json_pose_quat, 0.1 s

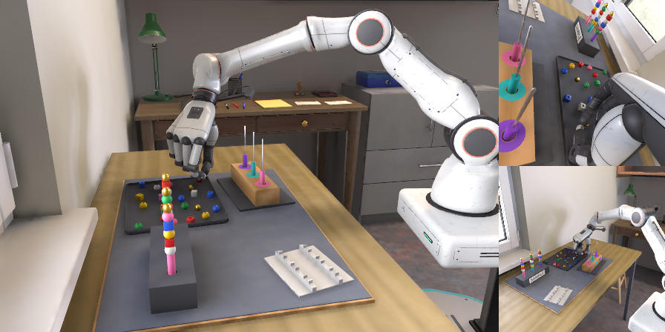R 727 -43 38, 1 0 -100, 32 95 0, 0, tips 25 50 154, 26 81 156, 9 61 98, -14 57 88, -30 56 79. Base. Camera 623 981 427, -2 -94 -33, -100 2 0
{"arm": {"position": [0.727, -0.043, 0.038], "rotation": [0.004, 0.163, 0.987, -0.001], "gripper": 0.000, "thumb": [0.025, 0.050, 0.154], "index": [0.026, 0.081, 0.156], "middle": [0.009, 0.061, 0.098], "ring": [-0.014, 0.057, 0.088], "little": [-0.030, 0.056, 0.079]}, "base": [0.000, 0.000, 0.000]}

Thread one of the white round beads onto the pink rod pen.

{"arm": {"position": [0.715, -0.035, 0.071], "rotation": [0.004, 0.193, 0.981, -0.001], "thumb": [0.025, 0.057, 0.151], "index": [0.027, 0.075, 0.154], "middle": [0.009, 0.061, 0.094], "ring": [-0.015, 0.058, 0.084], "little": [-0.030, 0.057, 0.076]}}
